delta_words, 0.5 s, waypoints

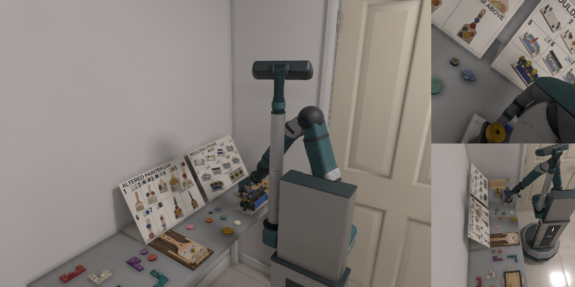R 129 785 1366, 0 100 0, -65 0 76, 15, tips 14 26 124, 15 67 125, 7 44 64. Base. Camera 870, -1 33 94, 100 3 0

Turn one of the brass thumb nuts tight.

R right 2 down 1 away 23 cw 2 open 1t500499500i500501500m500500505 B500500500
